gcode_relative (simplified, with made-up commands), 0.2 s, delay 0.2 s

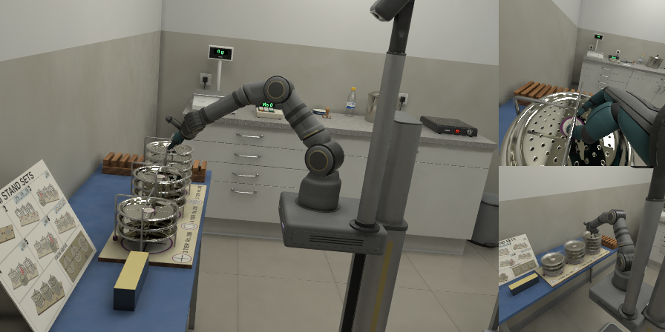R 583 -292 1013, 56 -20 -81, -22 -97 8, 13, tips 15 22 104, 13 58 105, 6 37 61. Base. Camera 351 1530 1511, -4 -96 -29, -99 1 10

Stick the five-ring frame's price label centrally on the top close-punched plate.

G91 G1 X-0.3 Y-0.2 Z-0.1 A0.0 B0.0 C0.0 S23.8
M100 (thumb) -2.8 -4.1 0.0
